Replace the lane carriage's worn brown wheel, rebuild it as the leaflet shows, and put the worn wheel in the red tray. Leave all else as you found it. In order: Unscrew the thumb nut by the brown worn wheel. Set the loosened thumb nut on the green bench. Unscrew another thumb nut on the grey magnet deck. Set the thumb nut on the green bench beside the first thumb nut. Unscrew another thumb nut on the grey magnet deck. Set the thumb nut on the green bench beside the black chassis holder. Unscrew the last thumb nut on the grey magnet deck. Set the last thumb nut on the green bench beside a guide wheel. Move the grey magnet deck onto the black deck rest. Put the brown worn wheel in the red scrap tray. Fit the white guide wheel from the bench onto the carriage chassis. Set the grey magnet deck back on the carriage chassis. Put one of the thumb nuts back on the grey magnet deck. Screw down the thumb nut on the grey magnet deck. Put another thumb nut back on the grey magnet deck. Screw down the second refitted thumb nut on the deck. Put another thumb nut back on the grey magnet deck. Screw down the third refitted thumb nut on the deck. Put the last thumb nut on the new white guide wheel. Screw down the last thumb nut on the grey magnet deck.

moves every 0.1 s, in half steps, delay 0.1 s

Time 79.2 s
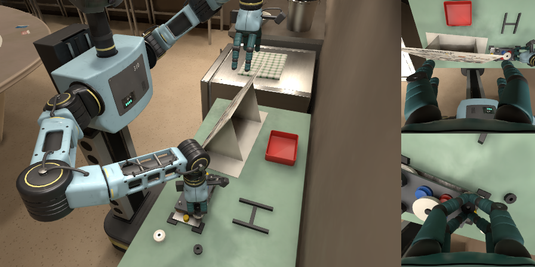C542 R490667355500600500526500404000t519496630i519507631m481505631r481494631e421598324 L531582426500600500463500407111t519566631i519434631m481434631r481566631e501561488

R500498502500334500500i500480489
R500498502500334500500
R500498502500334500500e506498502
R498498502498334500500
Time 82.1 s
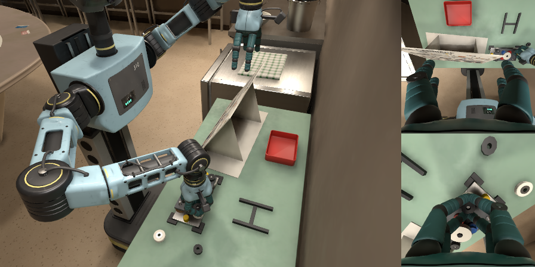C542 R490667355500600500405500468000t519497630i519507631m481505631r481494631e421598324 L530582426500600500463500407111t519566631i519434631m481434631r481566631e501561488

R498498502500616500500t500491501i500506500m500506500r500495500e504496502
R500498502498646500500t500490501i500508501m500506500r500494500
R500498502498660500500t500491502i500510502r500494501
R500498502500666500500t500496501i500507502r500495501
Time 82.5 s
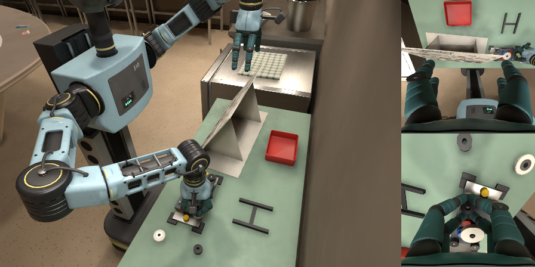C542 R490667355500600500403500526004t519489631i519509630m481510631r481491631e422598324 L530582426500600500463500407111t519566631i519434631m481434631r481566631e501561488

R498500502500666500500t500499500i500503501e502502500
R498500502500668500500t500501500i500500501m500501500r500499500
R498498502500668500500i500499500e506496502
R498498502500668500500
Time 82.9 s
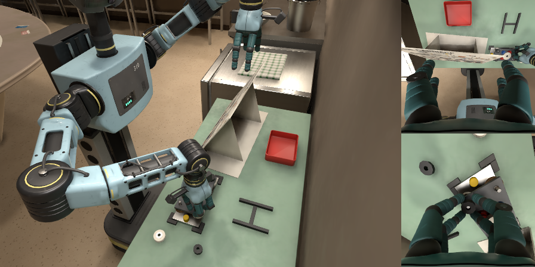C542 R490667355500600500459500591010t519487631i519514632m481512631r481487631e422598324 L530582426500600500463500407111t519566631i519434631m481434631r481566631e501561488

R498498502500668498500i500499499
R498498502500668498500e504498502
R498498502500668498500
R500498502500668500500
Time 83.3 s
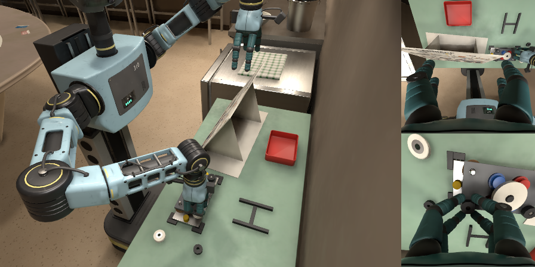C542 R490667355500600499545500589009t519488631i519512631m481512631r481487631e421598324 L531582426500600500463500407111t519566631i519434631m481434631r481566631e501561488

R500498502500668500500
R500500502500668500500e502498500
R498500502500666498500
R498498502500666498500
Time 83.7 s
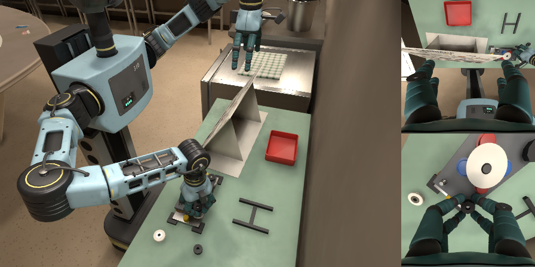C542 R490667354500600499598500522008t519488631i519512631m481512631r481487631e422598324 L531582426500600500463500407111t519566631i519434631m481434631r481566631e501561488

R498498502500668498500e500500500
R498498502500668498500
R498498502500668498500
R498498502500668498500e500500500
